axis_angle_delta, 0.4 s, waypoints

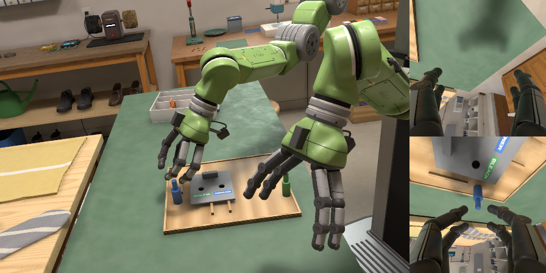R 706 59 96, 57 3 -82, -6 100 0, 34, tips 18 -25 146, 18 26 147, -18 25 146, -18 -26 146. L 594 384 167, 48 12 -87, -24 97 0, 126, tips 18 74 147, 18 -74 146, -18 -74 146, -18 74 147. Base. Camera 817 782 551, -23 -86 -46, -94 33 -13

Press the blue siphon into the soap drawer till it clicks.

right position: 1.5 0.3 -1.9; rotation: 0.67 -0.60 0.43 0.2; gripper: 1.9; thumb: 0.0 0.8 0.0; index: 0.0 -0.8 0.0; middle: 0.0 -0.8 0.0; ring: 0.0 0.6 0.0
left position: 0.0 0.0 0.0; rotation: 0.82 0.50 -0.27 0.1; middle: 0.0 0.0 0.0; ring: 0.0 0.0 -0.1
base: 0.0 0.0 0.0
